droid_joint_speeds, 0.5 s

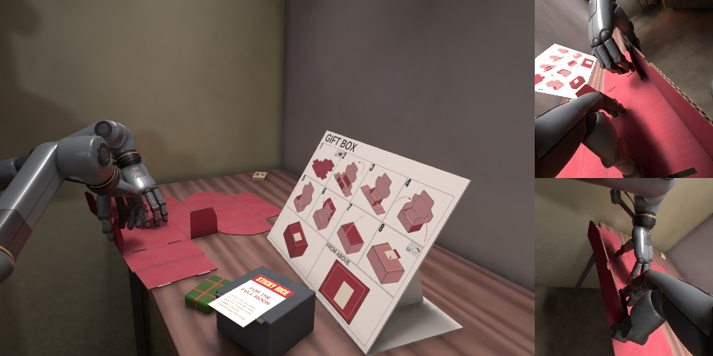R joints 21 24 -41 119 28 -78 9, 487 10 56, 0 -1 -100, 66 75 0, 43, tips 17 17 124, 26 76 125, 6 76 125, -15 76 121. L joints 21 18 -10 98 50 -89 -54, 569 150 19, 9 4 -99, -22 98 2, 96, tips 17 13 122, 28 -100 125, 6 -107 125, -18 -107 121. Torso joints 610. Base. Camera 363 -856 429, 49 82 -29, 86 -51 2

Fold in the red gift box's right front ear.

[0.07, 0.06, 0.02, -0.03, 0.29, 0.03, -0.31, 0.58, -0.001, 0.002, -0.002, 0.000, 0.001, -0.002, 0.000, 0.000, 0.000, 0.000, 0.000, 0.000, 0.00, 0.00, 0.00, 0.00, 0.00, 0.00, 0.00, 0.12, 0.000, 0.000, 0.000, 0.000, 0.000, 0.000, 0.000, 0.000, 0.000, 0.000, 0.000, 0.000, 0.000, 0.000, 0.000, 0.000]
